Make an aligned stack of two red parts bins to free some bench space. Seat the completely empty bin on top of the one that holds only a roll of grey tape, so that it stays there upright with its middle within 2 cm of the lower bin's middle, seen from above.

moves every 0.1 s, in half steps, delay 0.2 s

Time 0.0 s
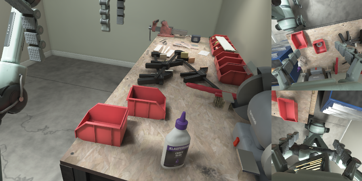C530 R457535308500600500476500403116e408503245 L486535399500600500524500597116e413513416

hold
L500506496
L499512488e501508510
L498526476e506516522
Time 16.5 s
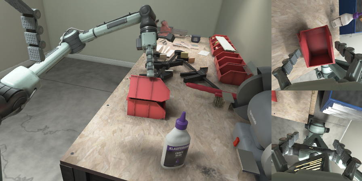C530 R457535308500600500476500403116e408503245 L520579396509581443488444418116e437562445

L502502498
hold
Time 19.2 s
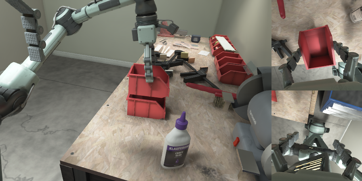C530 R457535308500600500476500403116e408503245 L519570392517598497485500401103e438539433

L500504500
L500508500
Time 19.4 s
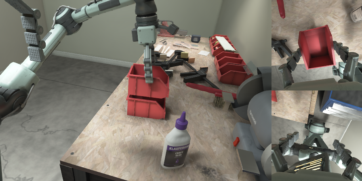C530 R457535308500600500476500403116e408503245 L518570392517599498486500401103e439538433

L500512500
L500514500
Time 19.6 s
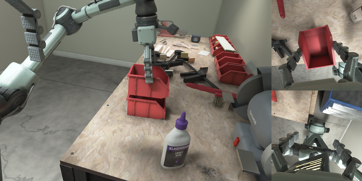C530 R457535308500600500476500403116e408503245 L518570392517599497485500401103e439539433

L500512500500502500500
L498510500
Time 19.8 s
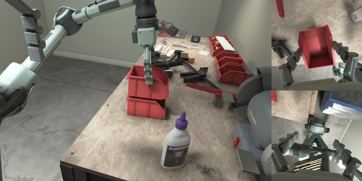C530 R457535308500600500476500403116e408503245 L518571392517599497486500401103e439539434

L498506502
L500506502
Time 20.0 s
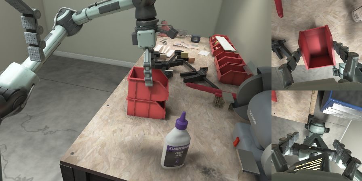C530 R457535308500600500476500403116e408503245 L519573392517599497485500401103e439540434

hold
hold
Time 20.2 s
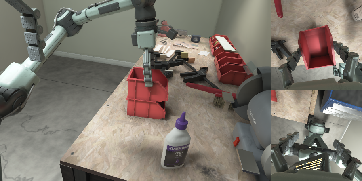C530 R457535308500600500476500403116e408503245 L518573392517599497485500401103e438540434

L500500500
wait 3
L500500500500500500513
hold
hold
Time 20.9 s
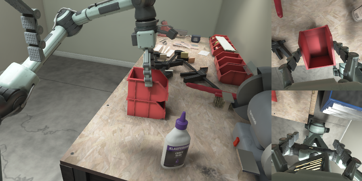C530 R457535308500600500476500403116e408503245 L518573392517599497485500401103e438540434

hold
hold
hold
